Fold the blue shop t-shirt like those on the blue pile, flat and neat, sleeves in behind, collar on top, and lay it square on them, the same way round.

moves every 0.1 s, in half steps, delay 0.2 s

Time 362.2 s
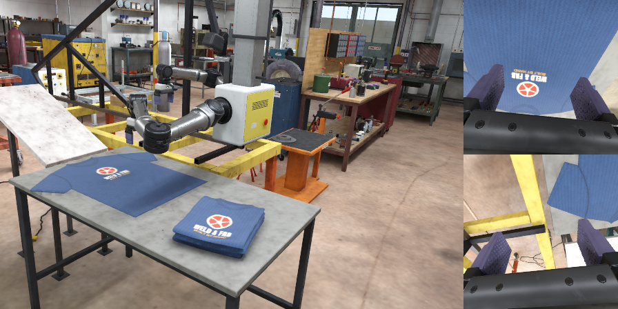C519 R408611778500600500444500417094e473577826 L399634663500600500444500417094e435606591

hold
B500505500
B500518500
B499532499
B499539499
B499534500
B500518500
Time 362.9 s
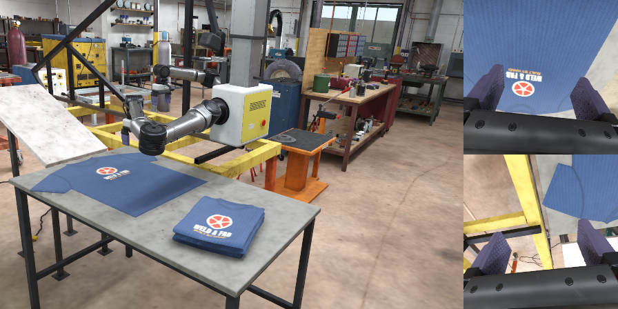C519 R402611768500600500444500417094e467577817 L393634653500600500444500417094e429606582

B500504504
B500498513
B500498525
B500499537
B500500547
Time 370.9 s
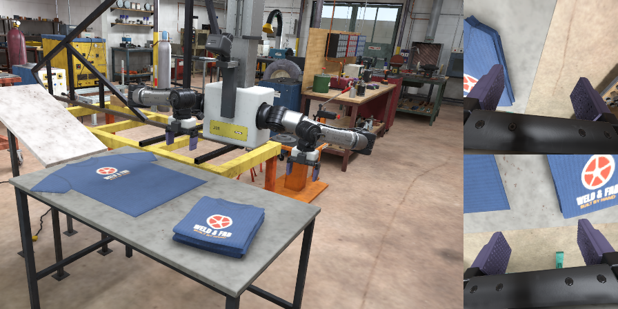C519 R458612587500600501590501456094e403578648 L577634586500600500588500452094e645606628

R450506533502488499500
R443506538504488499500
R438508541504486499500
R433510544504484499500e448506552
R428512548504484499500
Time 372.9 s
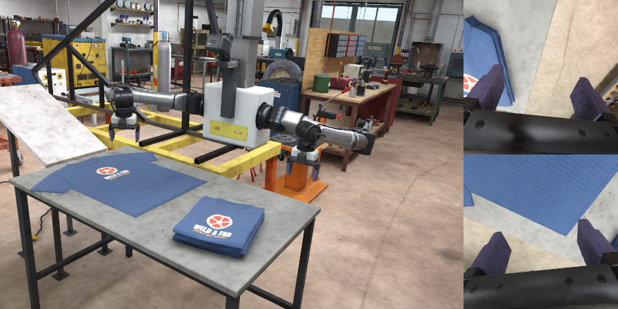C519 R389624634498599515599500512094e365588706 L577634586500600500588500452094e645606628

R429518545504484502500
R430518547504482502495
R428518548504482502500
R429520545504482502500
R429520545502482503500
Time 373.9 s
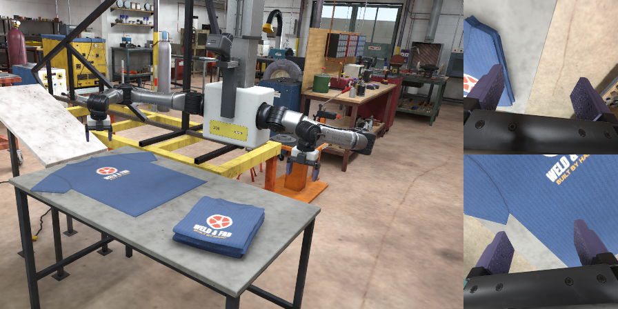C519 R352634659489597520590501544085e364593732 L577634586500600500588500452094e645606628

R432524545504482502500
R431524544504482502500
R431524544505482504500
R429526545503482505496
R429528545502480503500
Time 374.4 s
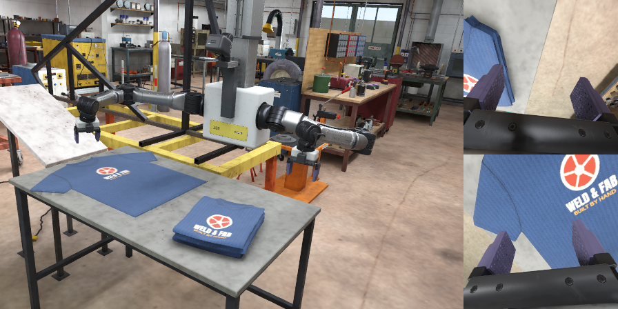C519 R333641671483596520581501559081e365595740 L577634586500600500588500452094e645606628

R431526544504480502500
R431526544504482502500
R434526542502482503496
R438526541502484503500
R443524538502486503500
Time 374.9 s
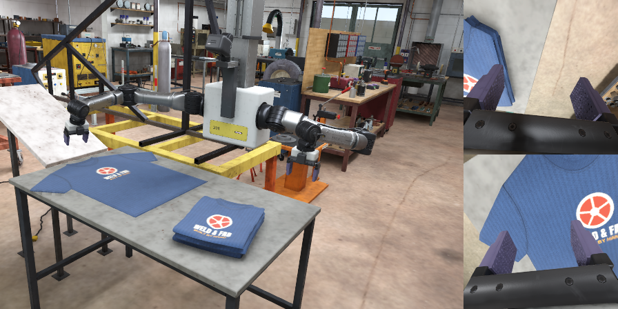C519 R315648683478595520570501572073e366597744 L577634586500600500588500452094e645606628

R449520532502486503500
R456518527502488503500
R462516523502490503500
R468514521501492502497
R475510517501492502500e498496497
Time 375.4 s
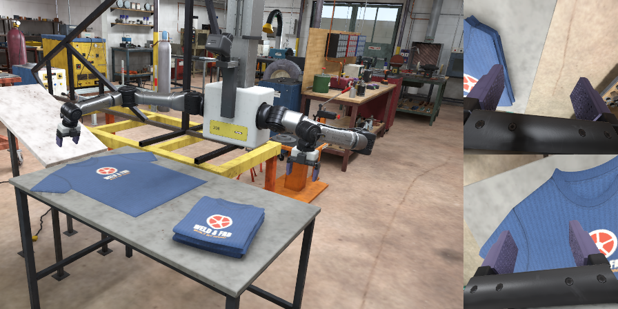C519 R301654692473594519560501580073e366598745 L577634586500600500588500452094e645606628

R479508512501494502500
R486506507
R492504506500498500500
hold
hold
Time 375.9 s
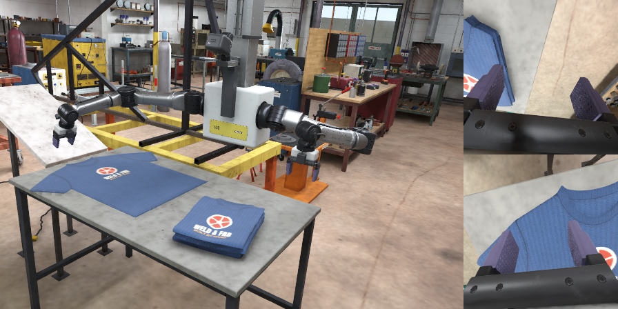C519 R296656696472594519556500583070e366598744 L577634586500600500588500452094e645605628

hold
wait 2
L501504497499498503500
L501508497502498506500e502516506
L501510497503498508500e503520508
L499512496501496509500e501520509
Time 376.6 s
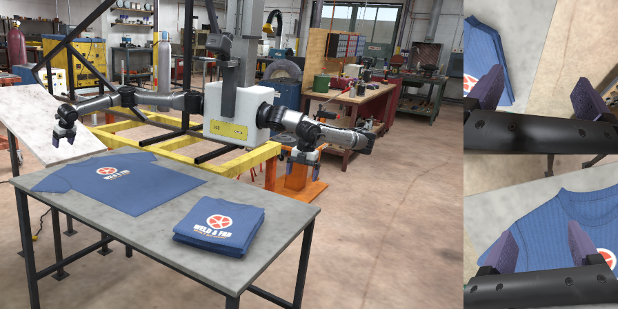C519 R295656696471594518556501583070e366598744 L577634585499600500588501453094e646606628

R500500500 L500514493502494511500e503518512
L497518492503494515500e502522513
L496522491504494517500e498532511
L495526489505494518500e495540511
L489528488503494519500e496540512
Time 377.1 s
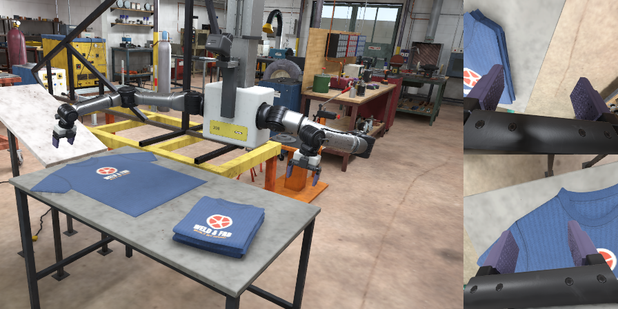C519 R295656696471594518556501583070e366599744 L577638584488599502589512457094e646613631

L486532486503494522500e494544513
L481534486502494525500e489552512
L474538483504494528500e484558508
L466542482506494530500e482560505
L460542479504494531500e475564502
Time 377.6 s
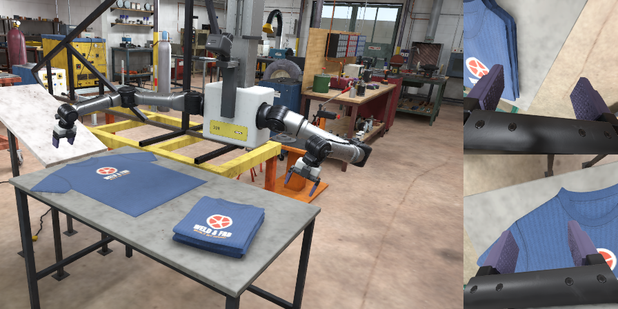C519 R295656696471594518556501583070e366599744 L574646580468595505587531462094e644625634

L450542478504496531500e470566498
L438544479502498532500e462568494
L425544478503500534500e456568488
L415540477503502534500e449570481
L403534478503504534500
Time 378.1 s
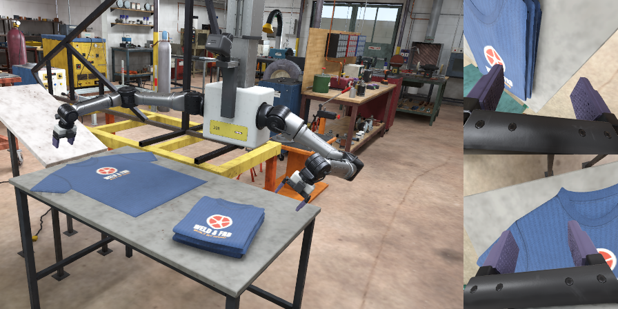C519 R295656696471594518556501583070e366599744 L560658575443582507576556467094e635642633

L390530479501506533500
L380526486501510531500
L372524496501516526500e419554458
L367518507499524520500e415542451
L364514519496530515500e408534448
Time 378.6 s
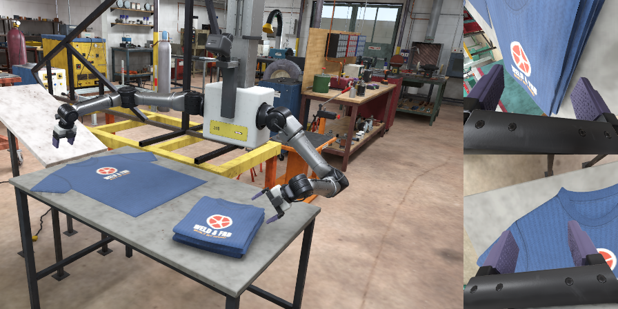C519 R295656696471594518556501583070e366599744 L532666571422561514554577465094e616659624

L358512532493536512500e401530446
L356506540492538510500e397522443
L358498546488542508500e394510441
L364490552486544504500e392496439
L371482555483544504500e394484441
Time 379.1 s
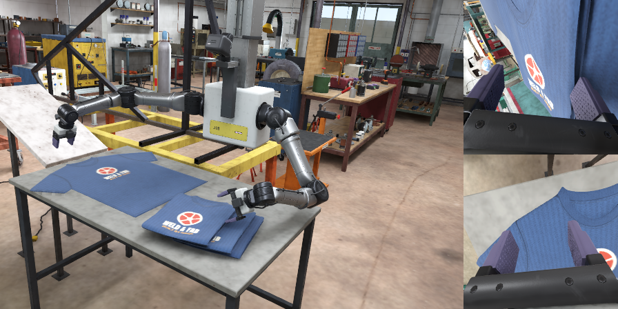C519 R295656696471594519556501583070e366599744 L496668577423554535531579448094e590664609

L377478558479544502500e395474443
L388478560476544499500e397464446
L398480560474542498500e399454449
L409482558473542496500e404448453
L421486555471540493500e407442458
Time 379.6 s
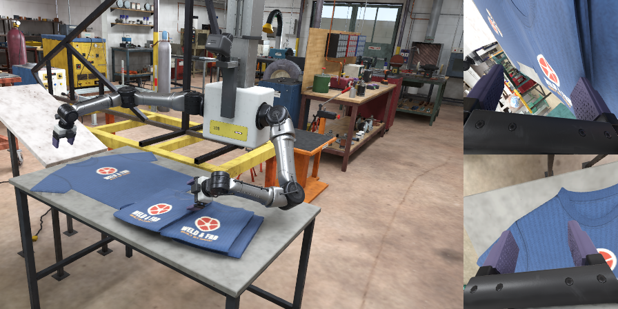C519 R295656696471594518556501583070e366599744 L464664593441561553504568426094e562657594

L432488553468538492500e412436465
L442490546468536492500e418432471
L451494538467534491500e423430474
L459496529466532489500e427430481
L466498521466530489500e433428487
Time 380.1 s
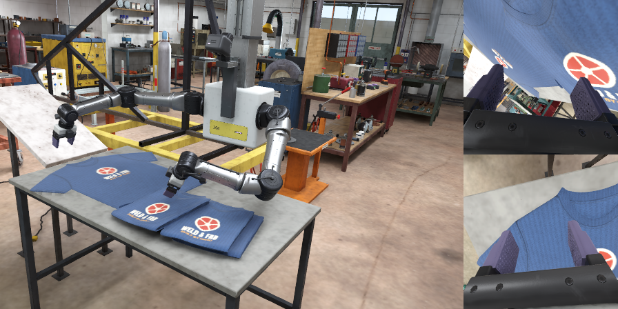C519 R295656696471594518556501583070e366599744 L445661607464579551479546414094e539640585

L471498514468528488500e438428491
L478500507468524488500e445432493
L482500502471522488500e453438498
L486498497472520490500e455440501
L488498493473518489500e459440503
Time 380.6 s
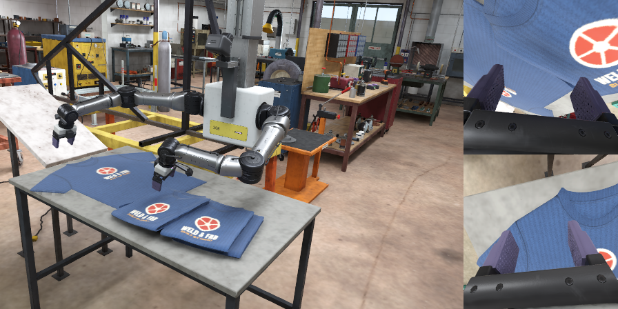C519 R295656696471594518556501583070e366599744 L437660611484594531460522411094e523622583

L492498488474514491500e464448504
L494496487477512491500e470454506
L496496486480510492500e477462506
L495496489484508494500e480468506
L496496491487508494500e484474506
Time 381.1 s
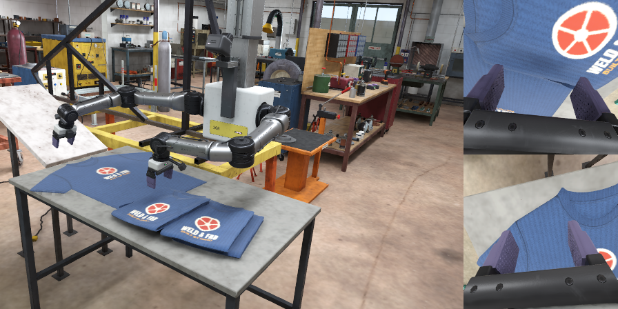C519 R295656696471594518556501583070e366599744 L434660609496599510449506414094e515609585

L497496492491506497500e486478504
L498498494493502497500
hold
L502500499
hold
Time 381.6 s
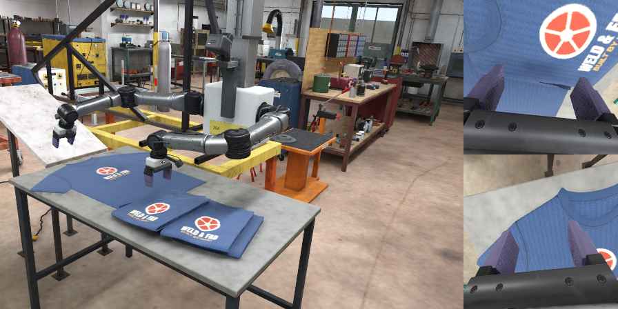C519 R295656696471594518556501583070e366599744 L433659606500600500445500417094e512604586

hold
hold
L497500502
L493500504
L487502509500502500500
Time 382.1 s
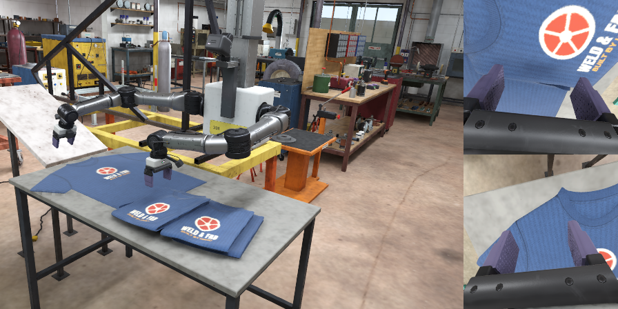C519 R295656696471594518556501583070e366599744 L433659606500600500445500417094e512604586

L480502513
L472506516
L469508518
L466510521
L464512522
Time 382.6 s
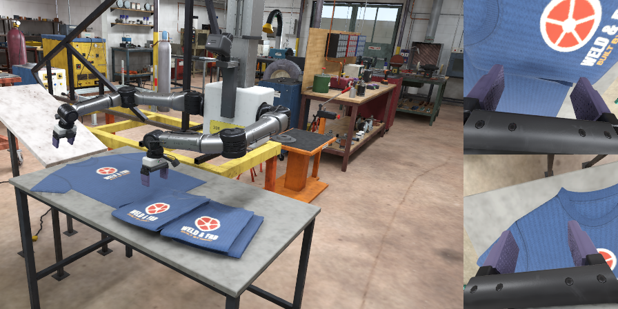C519 R295656696471594518556501583070e366599744 L428660610500600500444501417094e506605589

L464514522498502501500
L467514522
L468516521
L469518518
L469520518
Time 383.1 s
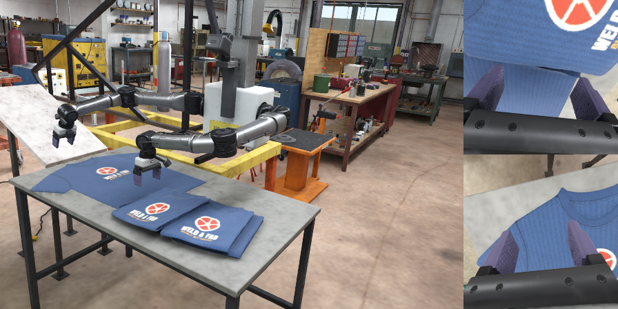C519 R295656696471594518556501583070e366599744 L419664616500600500443500418094e498608597

L469520518500502500500
L469522518
L467524519e467508537
L467528519
L469530518500502500500
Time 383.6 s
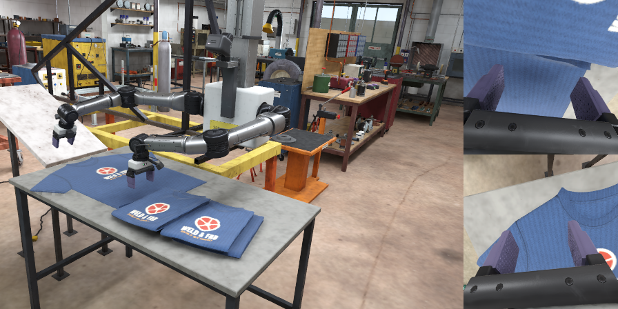C519 R295656696471594518556501583070e366599744 L411670621500600500443500418094e490611606

L474534515
L480536513
L488536508
L495536503
L498536501
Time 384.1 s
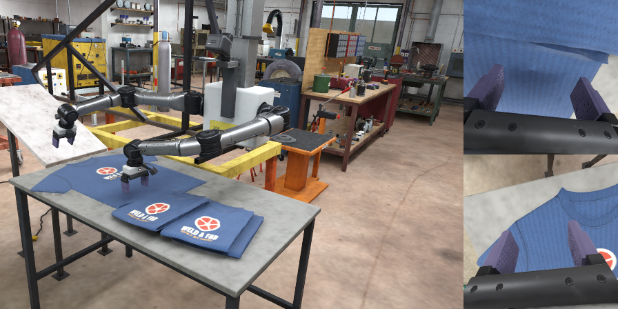C519 R295656696471594518556501583070e366599744 L404678624501600500442500419094e484616615

L500538500
L500532500
L500526500e502522511
L500518500e501522509
L500512500e504520507
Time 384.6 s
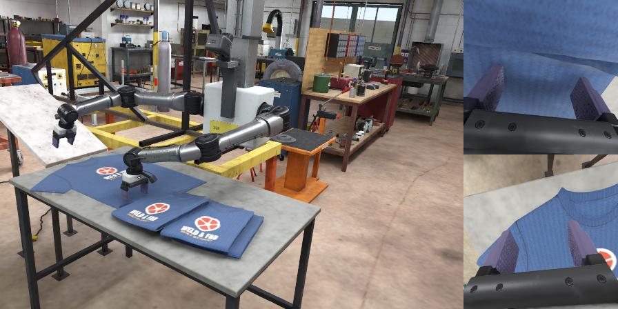C519 R295656696471594518556501583070e366599744 L404687624500600500442500419094e483622618

hold
hold
hold
L502500499
L503500498
L507500496
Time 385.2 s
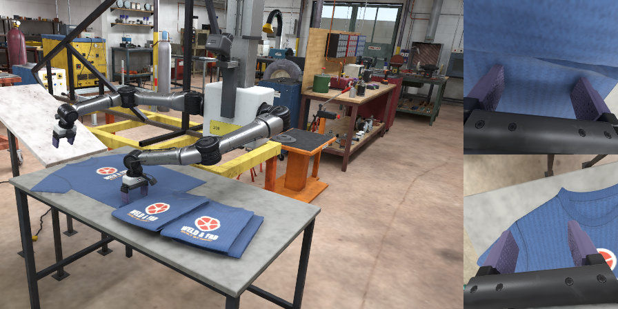C519 R295656696471594518556501583070e366599744 L404689624500600500442500419094e484625619

L512500492
L515500490
L518500488500498500500
L518500488
L520500487
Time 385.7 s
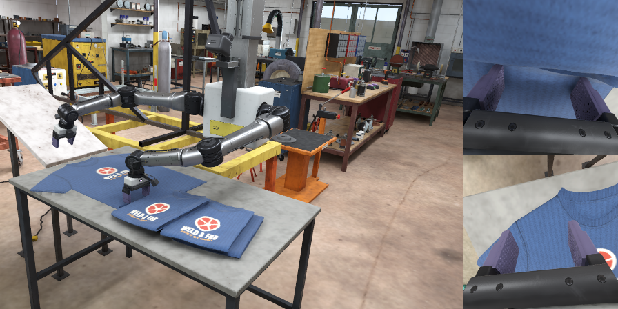C519 R295656696471594518556501583070e366599744 L407689622500600500442500418094e487625615

L520500487500498500500
L520500487
L520500487500498500500
L520500487
L520500487500498500500
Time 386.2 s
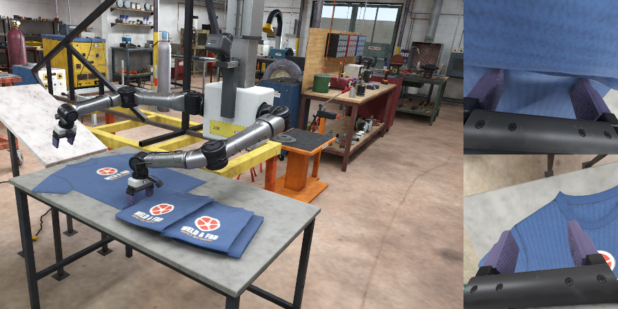C519 R295656696471594518556501583070e366599744 L412689619500600500443500418094e492626609

L520500487
L520500487
L520500487500498500500
L520500487
L520500487
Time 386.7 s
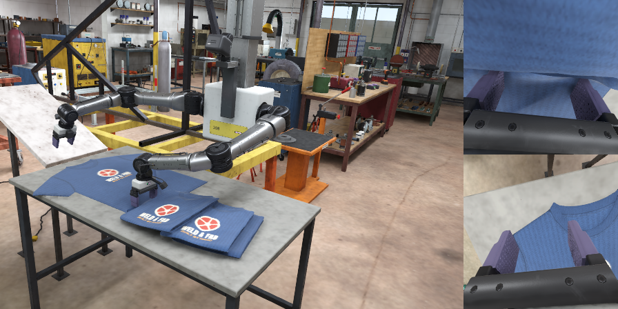C519 R295656696471594518556501583070e366599744 L417688616500600500444500417094e497626603

L520500487500498500500
L520500487
L517500489
L514500488499498498500
L510500493
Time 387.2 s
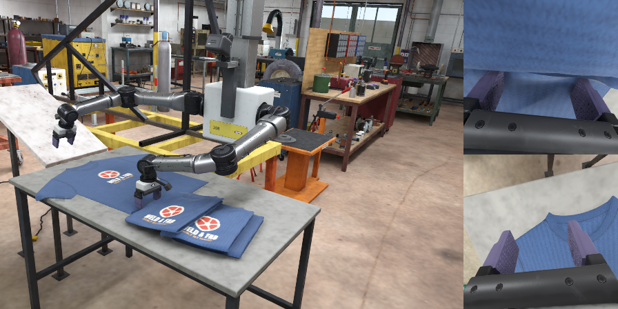C519 R295656696471594518556501583070e366599744 L422688612499600500445500416094e502627599

hold
L503502498
hold
hold
L502500499
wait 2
R502502496
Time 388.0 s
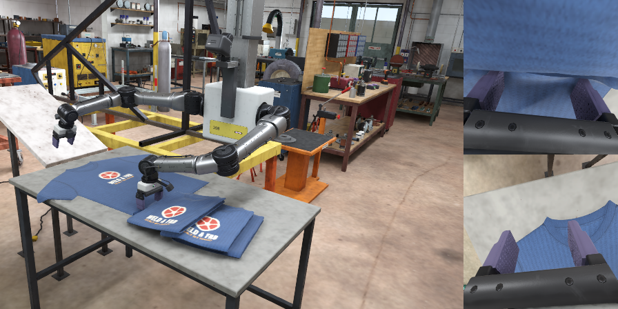C519 R295656696471594518556501583070e366599744 L423689612500600500446500416094e503627598

R503506493499500498500
R506514487499498496500
R508518483497498492500
R511524476494498492500
R511528473493496490500
R512532471493496490500e496502476
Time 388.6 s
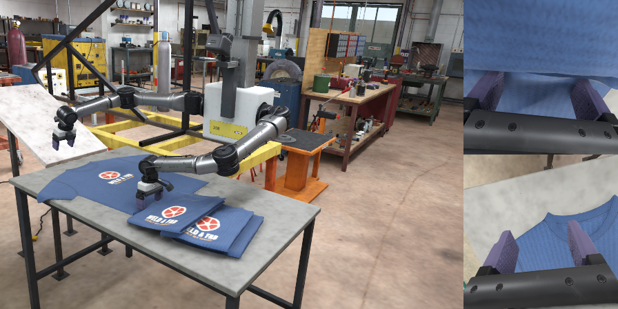C519 R297660692475596516555500584070e365600741 L423689612500600500446500416094e503627598

R512534468492496488500
R512534471492496488500
R513534472494496487500
R511530476494496487500
R511532476492496488500
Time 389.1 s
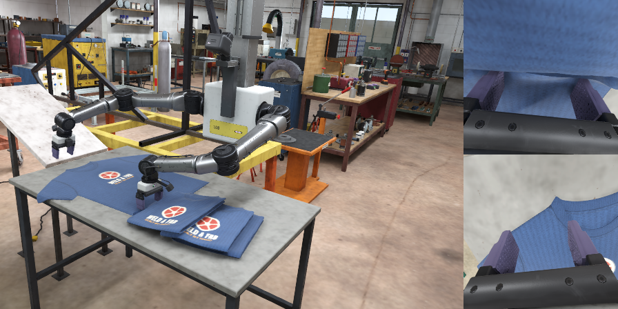C519 R300668684485598509551500586070e364602734 L424689612500600500446500416094e503626598

R508530480492496488500
R508530483492496488500
R507528486492496488500
R507528488494496487500
R504528492496496491500
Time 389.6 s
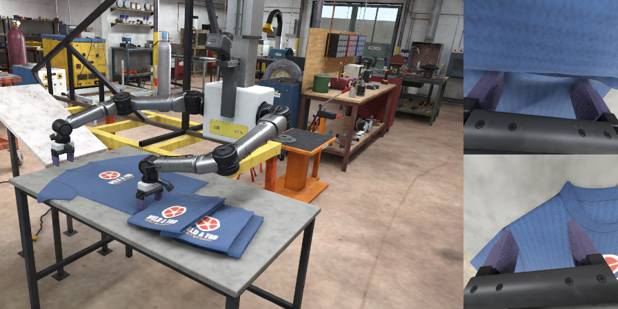C519 R302676679496600502548500588070e364606728 L423689612500600500446500416094e503626598

R504528492498498497500
R503526493
R501526494
R499524496
R501524497
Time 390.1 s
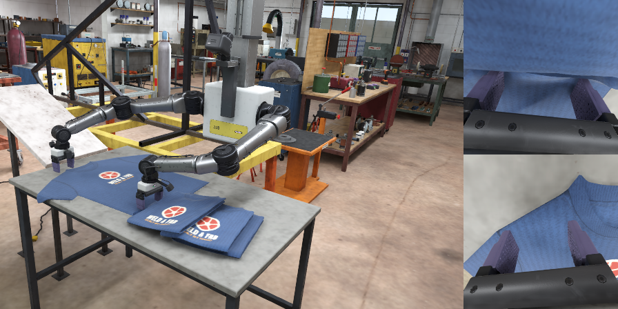C519 R303684677500600500547500588070e364610724 L424689612500600500446500416094e503626598

R502522499
R503522498
R501518497
R499512498
R500508500
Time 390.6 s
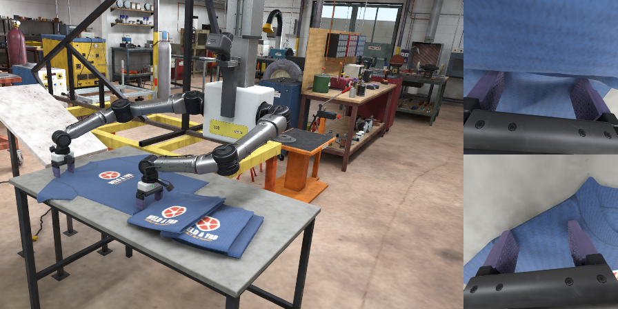C519 R303689677500600500547500588070e365613721 L424689612500600500446500416094e503626598

hold
hold
R500504500
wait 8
R500504500500500500493
hold
R501504502500500500493
hold
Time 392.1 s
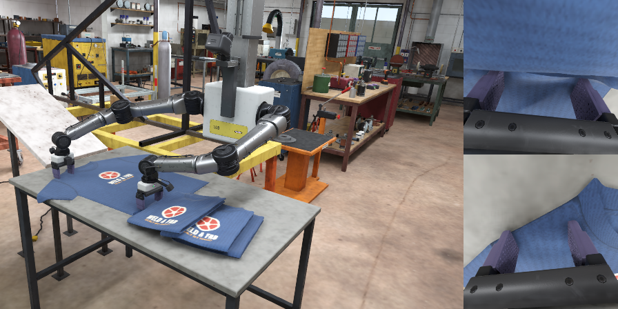C519 R303690677500600500547500588070e365614720 L423689612500600500446500416094e503626598

hold
hold
R502504499500500500494
hold
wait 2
R501504502500500500494
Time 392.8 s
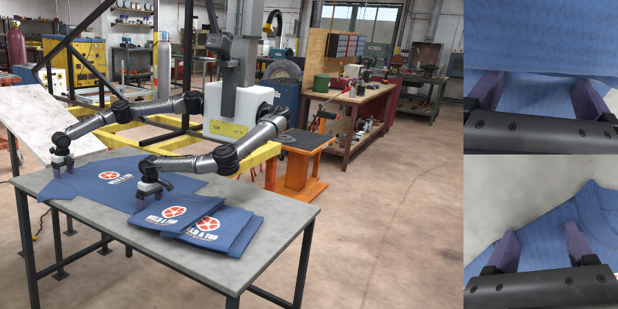C519 R303690677500600500547500588057e365614720 L423689612500600500446500416094e503626598

hold
hold
hold
R502504499501498502494
hold
R500504500500500500500
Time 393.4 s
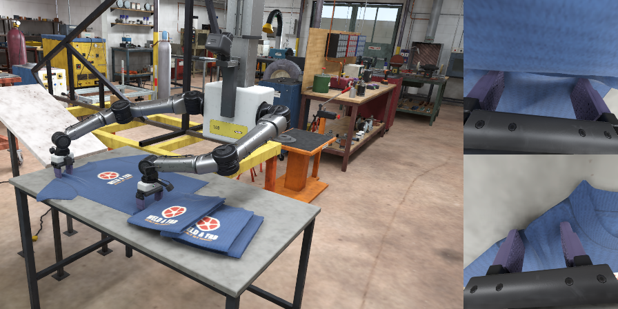C519 R303690677500600500547500588047e365614720 L423689611500600500446500416094e503626598

hold
hold
hold
R503504501500500500494
hold
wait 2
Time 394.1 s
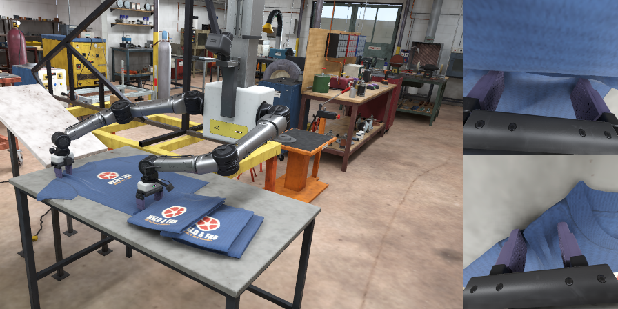C519 R303690677500600500547500588046e365614720 L423689612500600500446500416094e503626598

hold
hold
R500504500500500500494
hold
hold
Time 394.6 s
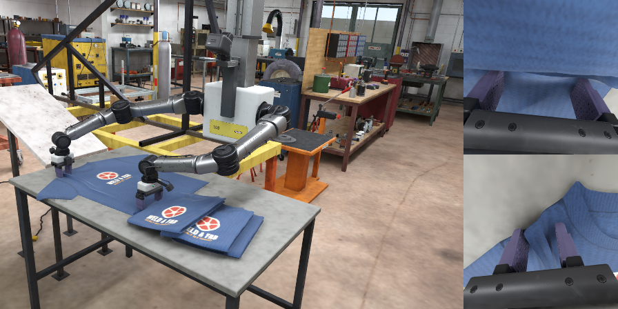C519 R303690677500600500547500588034e365614720 L423689612500600500446500416094e503626598

hold
R503504501501500502494
hold
hold
hold
R500504500500500500494
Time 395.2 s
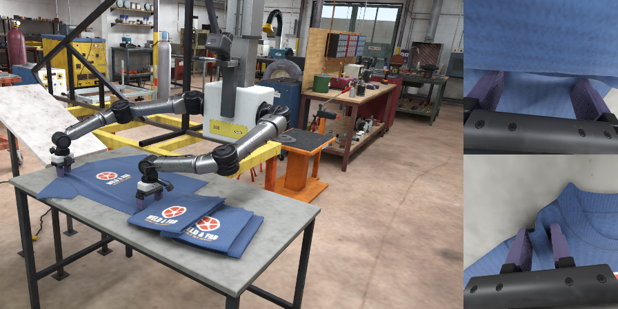C519 R303690677500600500547500588028e365614721 L423689612500600500446500416094e503626598

hold
hold
hold
R503504501500500500494
hold
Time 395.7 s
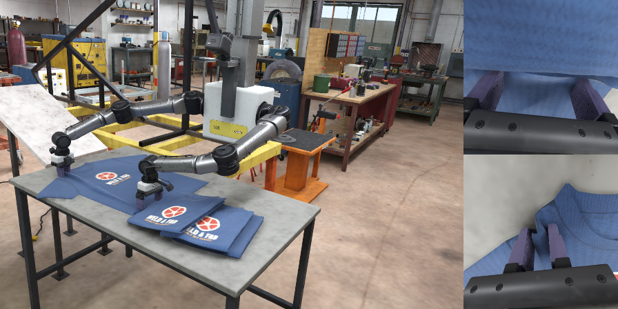C519 R303690677500600500547500588022e365614720 L423689612500600500446500416094e503626598

hold
hold
R501506502500500500493
hold
hold
hold
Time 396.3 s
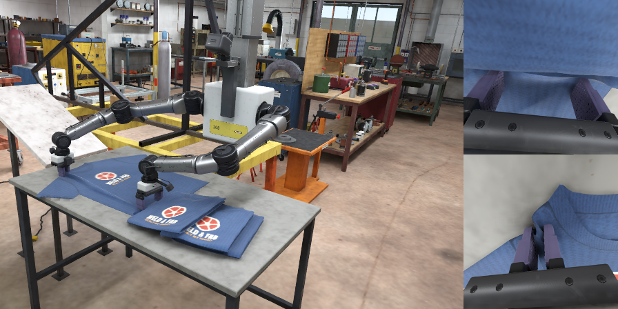C519 R303690677500600500547500588010e365614721 L423689611500600500446500416094e503626598

R500504500500500500497
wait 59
L502500499
L503500498
L507500496
L508500494500498500500
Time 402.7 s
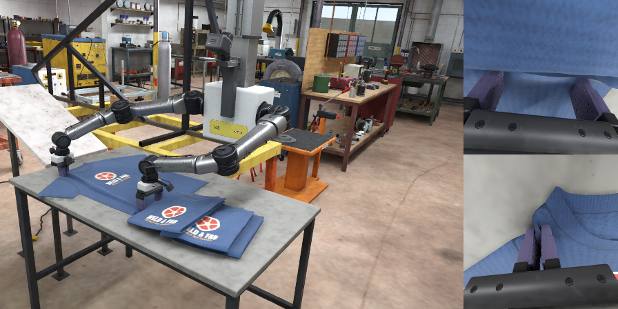C519 R303690677500600499547500588007e365614720 L424689611500600500446500416094e503626598

L512500492
L514500493500498500500
R503506501 L518500491
L518500491502496499500
L518500488e514494486
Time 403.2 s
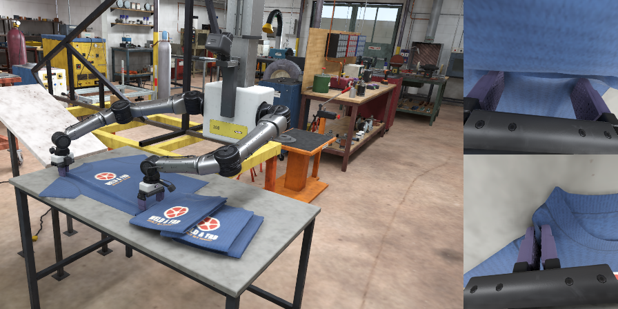C519 R303690677500600499547500588007e365614720 L426688610499600500447500416094e506626596

Re498494497 L521500488499496498500
L522500486499496498500
L520500487500496500500
L521500488500496500500
L521500488
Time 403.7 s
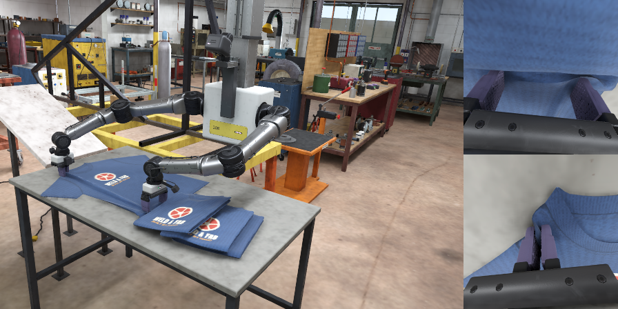C519 R303690677500600499547500588007e365613720 L430688607499600500449500414094e509626593

L522500486499496498500
L522500486501494497500
L521498488
L519498489500496500500
L519498489
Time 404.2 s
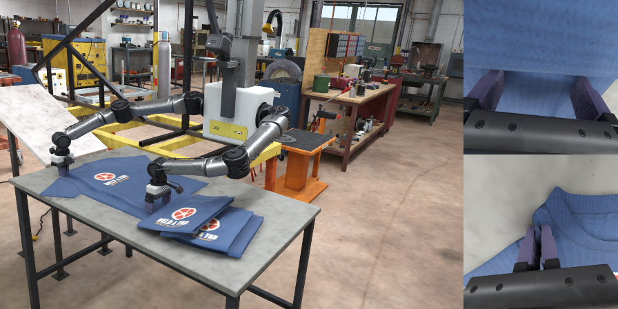C519 R303690677500600499547500588007e365613720 L435688604500600500451500413094e514625590

L518500491500496500500
L518498491
L518498491500496500500
L519496489
L519498489500496500500
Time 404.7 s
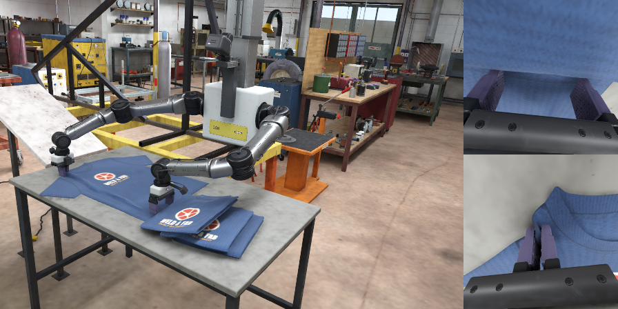C519 R303690677500600499547500588007e365613720 L439687601500600500454500411094e518625587

L519498489
L518498491500496500500
L516496492
L516496492501498497500
L513498491501498497500
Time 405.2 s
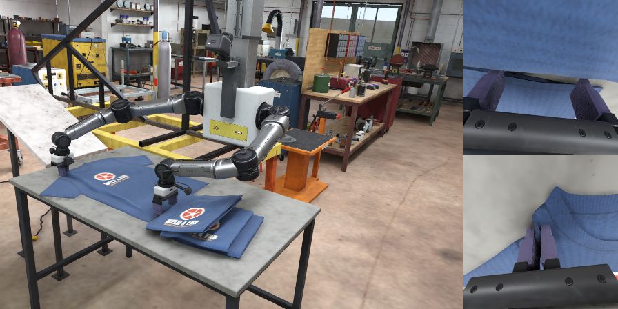C519 R303690677500600499547500588007e365613720 L443686599499600500457499410094e523625585

L510498493500498500500
L508500497
L506500498
hold
hold
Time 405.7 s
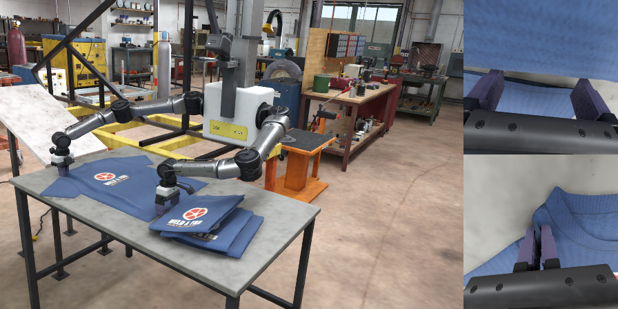C519 R303690677500600499547500588007e365613720 L445685597500600500458500409094e525624584

L500500500
L498500501
L495498503
L493498504
L493498504
L495498503
